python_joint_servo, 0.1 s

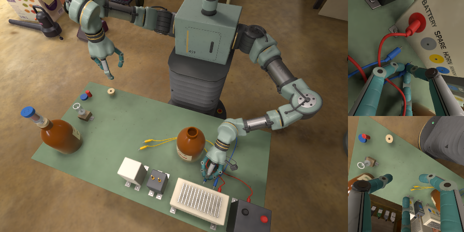R joints 131 55 -101 105 -111 134 92, 408 -309 310, 0 0 -100, 0 100 0, 66, tips 0 -41 147, 35 20 146, -35 21 147. L joints 88 44 -114 109 44 -60 -77, 624 198 16, 73 -12 -68, 67 -11 73, 8, tips 0 10 146, 13 -5 146, -12 -5 146. Torso joints 246. Base. Camera 828 139 850, -47 -20 -86, -34 94 -3
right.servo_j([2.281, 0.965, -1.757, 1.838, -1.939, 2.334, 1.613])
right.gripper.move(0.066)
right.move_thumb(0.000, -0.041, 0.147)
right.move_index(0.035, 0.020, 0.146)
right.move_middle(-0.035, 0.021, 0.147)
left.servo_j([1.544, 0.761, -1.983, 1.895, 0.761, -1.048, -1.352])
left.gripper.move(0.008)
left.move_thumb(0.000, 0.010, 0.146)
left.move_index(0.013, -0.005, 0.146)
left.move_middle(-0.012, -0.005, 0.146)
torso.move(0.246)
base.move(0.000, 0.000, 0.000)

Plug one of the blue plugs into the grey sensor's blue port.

right.servo_j([2.282, 0.967, -1.756, 1.841, -1.938, 2.335, 1.614])
right.move_middle(-0.036, 0.021, 0.147)
left.servo_j([1.591, 0.771, -1.984, 1.919, 0.815, -1.062, -1.370])
left.gripper.move(0.000)
left.move_thumb(0.000, 0.007, 0.145)
left.move_index(0.007, -0.004, 0.144)
left.move_middle(-0.007, -0.004, 0.144)
base.move(0.000, 0.000, -0.001)
